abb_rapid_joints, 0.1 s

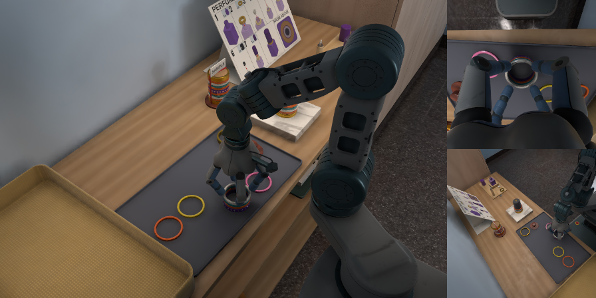R joints 32 -43 -7 139 0 48 -33, 437 -42 62, 0 0 -100, 72 70 0, 60, tips 0 -40 157, 40 0 158, 0 40 158, -40 0 157. Torso joints 513. Base. Camera 56 508 843, 44 -57 -69, -81 -59 -2
MoveAbsJ [32.2,-43.4,-6.7,138.9,0.1,47.7,-33.0], vmax, fine, tool0;
g_MoveTo 60.3;
Set_thumb [0.0,-39.8,157.2];
Set_index [39.7,0.0,157.7];
Set_middle [0.0,39.5,157.7];
Set_ring [-39.6,0.0,157.4];
Set_torso [513.0];
Set_base [0.0,0.0,0.0];

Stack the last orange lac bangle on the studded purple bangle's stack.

MoveAbsJ [31.6,-43.5,-7.9,137.6,0.1,50.4,-32.4], vmax, fine, tool0;
g_MoveTo 60.6;
Set_thumb [0.0,-39.3,156.8];
Set_index [40.1,0.0,158.1];
Set_middle [0.0,40.1,158.1];
Set_ring [-39.5,0.0,157.0];
Set_base [0.1,0.0,0.0];
